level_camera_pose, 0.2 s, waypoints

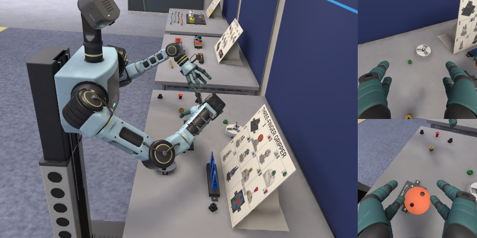R 100 689 1201, -28 69 67, 92 0 39, 76, tips 19 -46 131, 19 46 131, -19 35 132, -19 -35 132. L 155 627 1447, 70 64 -32, -42 0 -91, 110, tips 19 63 131, 19 -63 131, -19 -63 131, -19 63 131. Base. Camera 837, 3 50 87, 100 -6 0
R525672550472569567592500539076t500500500i500500500m500500500r500500500 L539657612570564468458500409110t500500500i500500500m500500500r500500500 B500500500

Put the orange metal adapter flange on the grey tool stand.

R519675554456569558580500561076m500487498r500513498 Li500500501m500500501r500500501
